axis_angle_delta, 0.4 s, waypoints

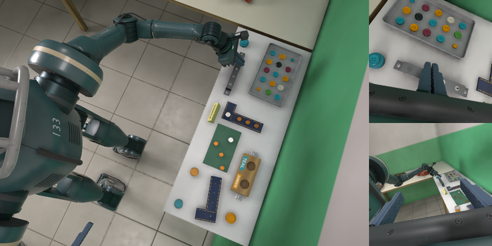R 337 -130 1173, 13 99 -8, 99 -13 -3, 110. L 476 574 874, 64 11 -76, 19 -98 1, 2. Base. Camera 448 52 1847, -8 21 -97, 92 38 0

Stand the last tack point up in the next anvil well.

right position: 0.0 0.0 0.0
left position: -0.5 4.0 -2.4; rotation: 0.00 0.04 1.00 4.3; gripper: 0.0
base: 0.0 0.0 0.0
